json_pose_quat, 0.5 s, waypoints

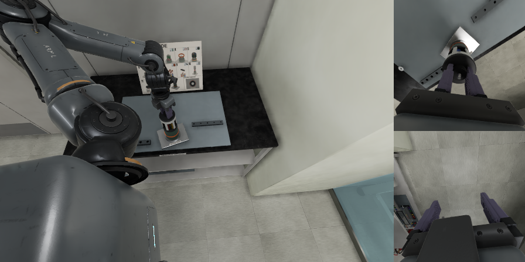R 455 -301 837, 0 0 -100, 0 -100 0, 94. L 128 532 1015, 0 0 -100, 60 -80 0, 29. Base. Head 78 60. Camera 174 65 1622, 10 49 -87, 98 -21 0
{"right": {"position": [0.455, -0.301, 0.837], "rotation": [0.000, -1.000, 0.000, 0.000], "gripper": 0.094}, "left": {"position": [0.128, 0.532, 1.015], "rotation": [0.001, 0.949, 0.315, -0.001], "gripper": 0.029}, "base": [0.000, 0.000, 0.000], "head": [1.364, 1.047]}

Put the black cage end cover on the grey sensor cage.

{"right": {"position": [0.454, -0.300, 0.838]}, "left": {"position": [0.129, 0.532, 1.023], "rotation": [-0.001, 0.951, 0.309, -0.001], "gripper": 0.050}, "base": [-0.001, 0.000, 0.000]}
